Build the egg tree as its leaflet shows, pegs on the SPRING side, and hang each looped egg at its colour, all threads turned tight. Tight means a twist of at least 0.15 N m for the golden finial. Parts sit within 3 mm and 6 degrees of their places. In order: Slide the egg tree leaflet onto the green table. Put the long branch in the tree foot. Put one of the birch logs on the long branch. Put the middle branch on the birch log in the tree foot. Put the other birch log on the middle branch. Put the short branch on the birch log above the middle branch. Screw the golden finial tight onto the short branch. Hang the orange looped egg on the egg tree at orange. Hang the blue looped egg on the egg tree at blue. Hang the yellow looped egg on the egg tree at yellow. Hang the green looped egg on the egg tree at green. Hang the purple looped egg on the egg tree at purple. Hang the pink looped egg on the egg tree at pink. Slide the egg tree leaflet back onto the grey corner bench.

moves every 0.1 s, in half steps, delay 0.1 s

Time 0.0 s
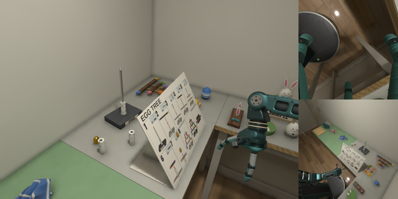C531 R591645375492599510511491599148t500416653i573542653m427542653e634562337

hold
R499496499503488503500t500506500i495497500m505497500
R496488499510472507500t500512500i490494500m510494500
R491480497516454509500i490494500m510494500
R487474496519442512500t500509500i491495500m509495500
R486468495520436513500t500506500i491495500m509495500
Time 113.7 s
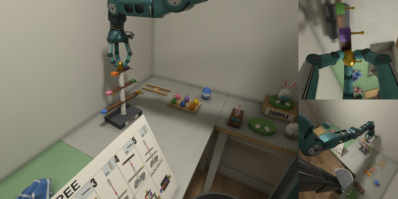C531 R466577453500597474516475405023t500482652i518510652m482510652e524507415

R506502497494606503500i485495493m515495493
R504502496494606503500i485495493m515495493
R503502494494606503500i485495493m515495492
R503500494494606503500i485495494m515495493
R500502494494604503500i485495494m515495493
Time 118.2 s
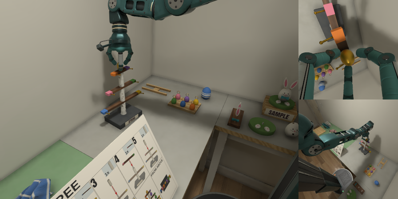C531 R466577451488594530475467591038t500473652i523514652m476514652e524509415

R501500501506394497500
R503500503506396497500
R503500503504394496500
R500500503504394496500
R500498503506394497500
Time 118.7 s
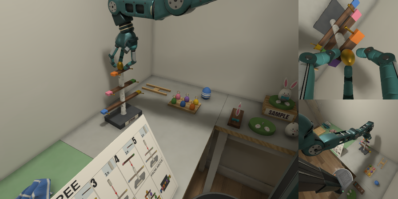C531 R466577452468594512410466529038t500473652i524514652m476514652e524509415

R499498501506394497500
R499500501506396497500
R497500503506396497500
R497502503506394497500
R496500502506394497500
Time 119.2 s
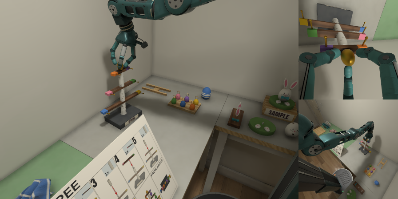C531 R466577452474595483432470433038t500473652i524514652m476514652e524508415

R496498502506396497500
R496498502506396497500
R494500500506396497500
R496500499506394497500
R496500499506394497500
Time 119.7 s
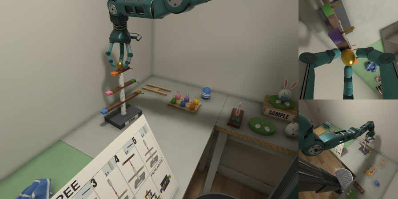C531 R466577452498597474508474404038t500473652i524514652m476514652e524507415

R497502500506396497500
R497500500506408500500
R500500500503446500500
hold
hold
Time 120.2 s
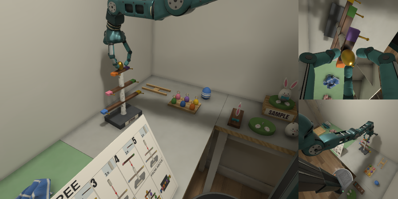C531 R466577452516597483570477432038t500473652i524514652m476514652e524509414

hold
Rt500503500i497498500m502499500
Rt500504500m507496500
Ri496498500m503498500
Rt500504500i496498500m504498500
Rt500504500i496498500m504498500
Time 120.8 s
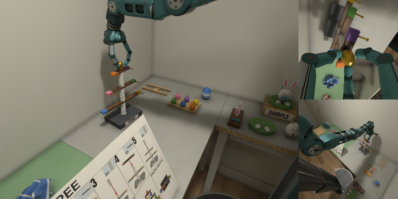C531 R466577452516597483570477432030t500476652i521512652m480511652e524509414

Ri496498500
Rt500503499i496498498m504498498
Rt500508496i489493494m511494494
Rt500514493i482490489m518490489
Rt500515492i482490489m518489489
R500500500t500514493i483490490
Rt500510495i487492493m514492492
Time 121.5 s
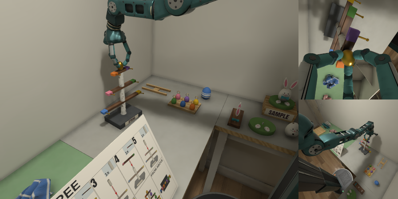C531 R466577452516597483570477432023t500480651i517510651m483510651e524509414

R500498500500512500500t500508497i489494495m512493494
R501500501497552500500
R503500503494588503500t500509496
R504500501494604503500t500510496i488493494
R504500501494606503500t500511495i486492493m514491492
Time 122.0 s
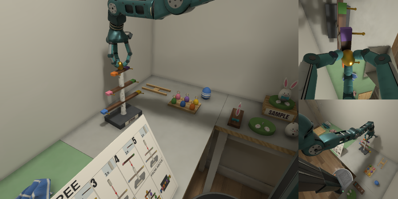C531 R466577452502597475525475407023t500479651i517510651m483510652e524508415

R504500498496606502500t500513494i484491491m516490490
R504500498496604502500t500514494i483490491m518489490
R503500497494604503500
R503500497494606503500
R503500497494606503500
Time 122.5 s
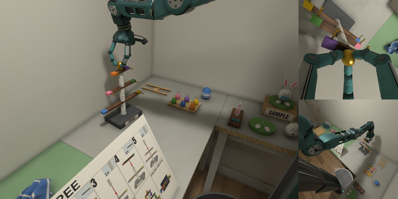C531 R466577452479596480445471421023t500480651i517510651m483510652e524508415

R501500496494606503500
R500500494494606503500
R498500496493606504500
R498500496495606506500
R497500497495604506500
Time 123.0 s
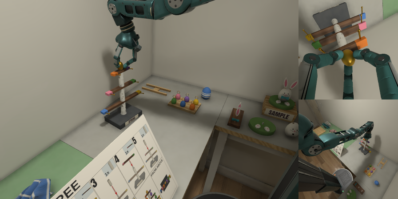C531 R467577452467594504406467503023t500480651i517510652m483510652e524508414

R496500496493604504500
R494500497493606504500
R494500500495606506500
R494500500495606506500
R494500500495606506500t500513494i482489489m518489489
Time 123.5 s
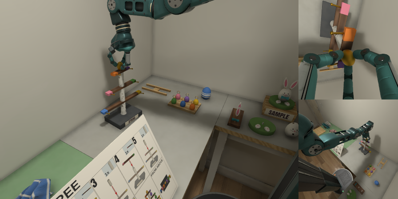C531 R466577451483594529458467585023t500480651i517510652m483510652e524508414

R494500503495606506500
R494500503496606504500
R494500503496606504500
R496500504496606504500
R497500506496606504500
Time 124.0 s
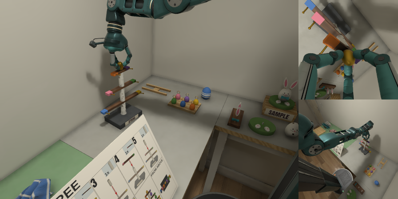C531 R466577451508595529540471587023t500480651i517510652m483510651e523507415

R497500506497606506500
R497500506497606506500
R499500507496606504500
R500500506497606503500
R502500507497606503500
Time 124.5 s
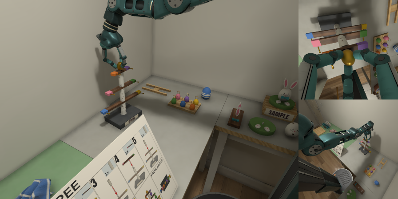C531 R466577451524597504597475507023t500480651i517510652m483510651e524508415

R500500506497592503500
R502500504500554503500
hold
hold
Rt500512495i485490491m516490491
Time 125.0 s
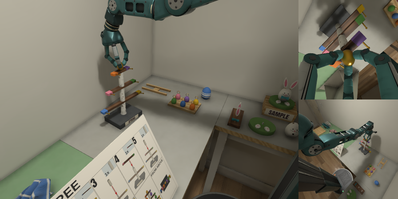C531 R466577452522597493591477465023t500480651i517510651m483510651e524509414

R500500500500492500500t500505498i493496497m507495497
R501500499501456499500t500499500i500500501m500500501
R500500497504418496500t500499500i501500500m499500500
R501502496506398497500t500499500i501501500m499501500
R501502496504394498500t500499499i502501499m499501499
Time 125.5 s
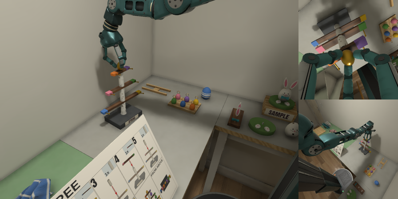C531 R466577452524597505597475504026t500478652i518510652m482511652e524508415

R503502497506394497500t500497499i503502499m497501499
R503500497506396497500
R504500496504394496500t500498500m498501500
R504500498504394496500t500499501i502501501m498501501
R504498498504396496500t500499501i502501501m498501501
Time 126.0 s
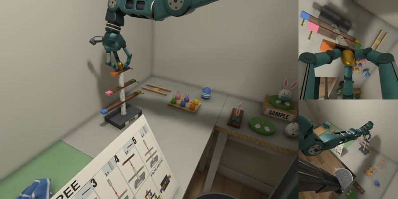C531 R466578451510595528551471581033t500475651i521512651m479512651e524509414

R504498498506396497500t500499501i502501501m498501501
R503500500504394498500
R504500501504394496500
R506498503504394496500m499501500
R504500501506394497500
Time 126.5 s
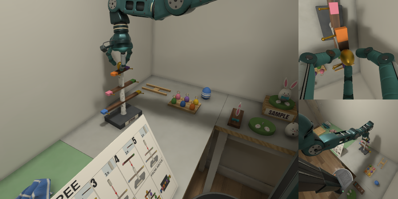C531 R466577452483594529461467586036t500473652i523513652m477513652e524509415

R501500501506396497500
R501500501506396497500t500499500
R501500501506394497500
R500500503506394497500
R499500504507396496500
